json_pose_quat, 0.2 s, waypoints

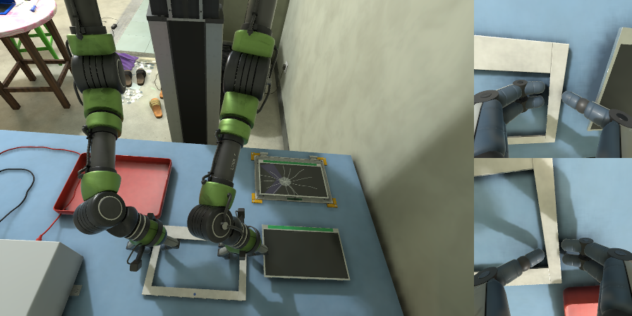R 567 -101 4, 0 2 -100, -16 -99 -2, 23, tips 0 -20 130, 12 20 131, -12 20 131. L 606 136 5, 1 9 -100, 16 98 9, 23, tips 0 21 130, 12 -19 131, -12 -19 131. Base. Camera 783 37 712, -58 14 -80, 11 99 9
{"right": {"position": [0.567, -0.101, 0.004], "rotation": [0.010, -0.997, 0.079, -0.002], "gripper": 0.023, "thumb": [0.000, -0.020, 0.130], "index": [0.012, 0.020, 0.131], "middle": [-0.012, 0.020, 0.131]}, "left": {"position": [0.606, 0.136, 0.005], "rotation": [0.003, 0.082, 0.996, 0.044], "gripper": 0.023, "thumb": [0.000, 0.021, 0.130], "index": [0.012, -0.019, 0.131], "middle": [-0.012, -0.019, 0.131]}, "base": [0.000, 0.000, 0.000]}

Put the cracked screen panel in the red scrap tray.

{"right": {"position": [0.567, -0.099, 0.005]}, "left": {"position": [0.604, 0.137, 0.005], "index": [0.012, -0.020, 0.131], "middle": [-0.012, -0.020, 0.131]}}
